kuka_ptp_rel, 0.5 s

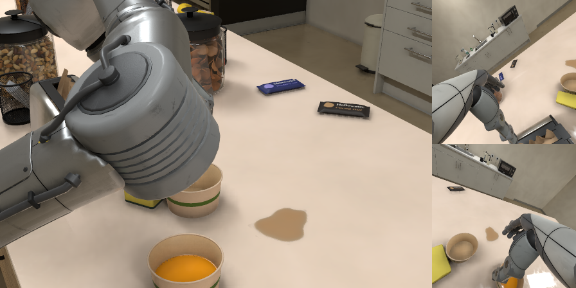R joints 109 51 -69 104 -102 101 -78, 563 -55 229, 9 10 -99, 90 -44 3, 83, tips 11 2 134, 25 101 136, 6 101 135, -11 103 131. L joints 97 82 -49 114 93 -96 56, 571 311 357, 0 0 -100, -100 0 0, 104, tips 9 10 133, 25 -112 135, 7 -113 135, -11 -113 131. Torso joints 625. Camera 259 -770 614, 42 77 -48, 87 -48 -2

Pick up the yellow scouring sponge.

R: PTP_REL {A1 4.28, A2 -17.97, A3 -11.09, A4 -9.41, A5 -0.46, A6 -1.91, A7 23.81}
R: GRIP(86.4)
L: PTP_REL {A1 -0.18, A2 0.13, A3 0.00, A4 0.35, A5 -0.04, A6 0.17, A7 0.19}
SET_torso({t1 2.0})
